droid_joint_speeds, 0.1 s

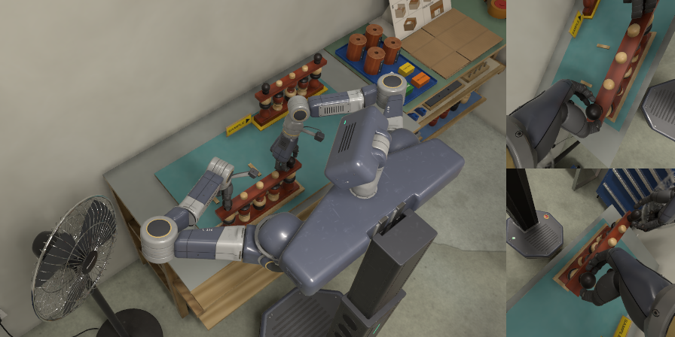R joints 44 85 -97 100 96 -71 -46, 412 -140 221, 6 -33 -94, -16 93 -34, 39, tips 15 19 124, 24 73 125, 6 74 125, -10 41 64, -22 40 58. L joints 45 93 -104 108 79 -62 34, 416 136 222, -29 18 -94, -79 50 35, 39, tips 15 -20 124, 24 -74 125, 7 -74 125, -10 -40 66, -21 -39 59. Torso joints 688. Base. Camera -302 617 1650, 44 -36 -82, -63 -78 1

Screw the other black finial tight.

[-0.26, 0.06, 0.03, -0.20, 0.33, -0.55, -2.02, 0.59, 0.000, 0.000, 0.000, 0.000, 0.000, 0.000, 0.000, 0.000, 0.000, 0.000, 0.000, 0.000, 0.000, 0.000, 0.000, -0.16, 0.06, 0.04, 0.15, -0.35, -0.61, 2.47, 0.59, 0.000, 0.000, 0.000, 0.000, 0.000, 0.000, 0.000, 0.000, 0.000, 0.000, 0.000, 0.000, 0.000, 0.000, 0.000, -0.021, 0.000, 0.000, 0.00]
